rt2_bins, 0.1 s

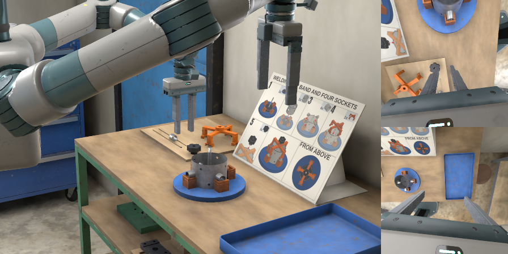R 642 -318 363, 0 0 -100, 0 -100 0, 128. L 609 218 106, 0 0 -100, -99 -16 0, 37. Camera -34 -1571 751, 33 89 -32, 94 -35 0

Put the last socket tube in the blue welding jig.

0 128 128 128 128 128 128 0 130 145 126 128 128 128 180
